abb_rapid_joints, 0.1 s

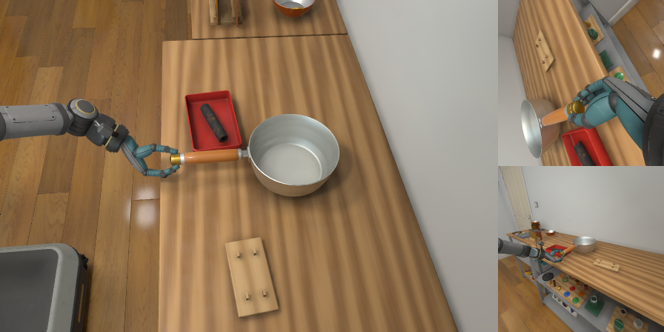R joints 33 44 55 102 63 -49 70, 658 6 75, 100 2 0, 1 -53 -85, 19, tips 12 23 104, 20 55 106, 5 55 105. Torso joints 466. Base. Camera 731 -594 868, 9 58 -81, 99 -11 4
MoveAbsJ [33.2,43.5,54.6,101.6,62.7,-49.4,70.3], vmax, fine, tool0;
g_MoveTo 19.3;
Set_thumb [12.1,22.9,104.3];
Set_index [19.9,55.0,105.7];
Set_middle [4.7,54.7,104.8];
Set_torso [466.3];
Set_base [0.0,0.0,0.0];

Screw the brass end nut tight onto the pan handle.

MoveAbsJ [32.9,43.4,54.6,101.7,63.0,-49.8,69.8], vmax, fine, tool0;
g_MoveTo 5.6;
Set_thumb [11.1,22.9,104.3];
Set_index [19.9,54.0,105.7];
Set_middle [4.7,53.6,104.8];
